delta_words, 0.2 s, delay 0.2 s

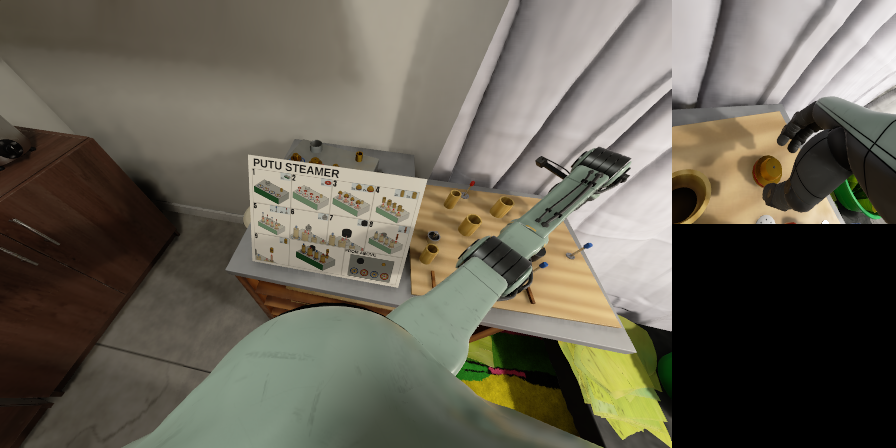R 677 543 471, 0 100 0, 88 0 47, 59, tips 20 17 149, 31 94 150, 8 95 150, -13 48 80. Base. Camera 1389, 2 80 60, 100 -2 0

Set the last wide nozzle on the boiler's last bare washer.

R right 1 down 23 away 2 tipaway 0 close 1t500500500i500501500m500500500r500501500
